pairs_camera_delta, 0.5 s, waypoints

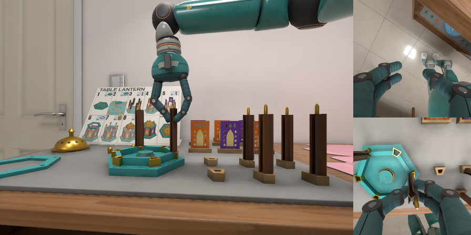R -9 -4 375, 6 100 -1, 100 -6 -7, 3, tips 0 -11 145, 12 10 146, -12 10 147. L -389 -112 -17, 0 100 0, 91 0 42, 35, tips 0 27 145, 12 -25 146, -12 -25 146. Base. Head -25 0. Camera 123, 0 -100 0

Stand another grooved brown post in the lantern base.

R: position x=+0 y=+2 z=+0 rotation rx=-0.1 ry=+0.0 rz=-0.1 grip=+29 thumb thumb_x=+0 thumb_y=-16 thumb_z=+0 index index_x=+0 index_y=+14 index_z=+0 middle middle_x=+0 middle_y=+16 middle_z=+0 | L: position x=+0 y=+0 z=+0 grip=+1 thumb thumb_x=+0 thumb_y=+1 thumb_z=+0 index index_x=+0 index_y=-1 index_z=+0 middle middle_x=+0 middle_y=-1 middle_z=+0
